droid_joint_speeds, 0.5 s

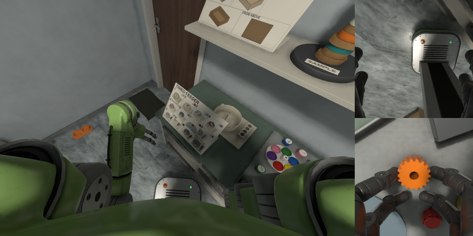R joints 91 8 -14 113 129 136 18, 76 -542 25, 0 0 -100, 94 35 0, 35, tips 18 -24 147, 18 26 147, -18 14 144, -18 -14 144. L joints 3 -65 92 90 111 159 -163, 325 212 210, 0 0 -100, 0 -100 0, 126, tips 18 74 147, 18 -74 147, -18 -74 147, -18 74 147. Torso joints 775. Base. Camera 99 3 808, 53 3 -85, 6 -100 0

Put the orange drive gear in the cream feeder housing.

[-0.28, -0.08, 0.09, 0.20, -0.33, 0.44, -0.12, 0.86, 0.000, 0.030, -0.015, 0.000, -0.040, -0.025, 0.000, -0.032, -0.017, 0.000, 0.032, -0.017, 0.00, 0.00, 0.00, 0.00, 0.00, 0.00, 0.00, 0.00, 0.000, 0.000, 0.000, 0.000, 0.000, 0.000, 0.000, 0.000, 0.000, 0.000, 0.000, 0.000, 0.000, 0.000, 0.000, 0.000]
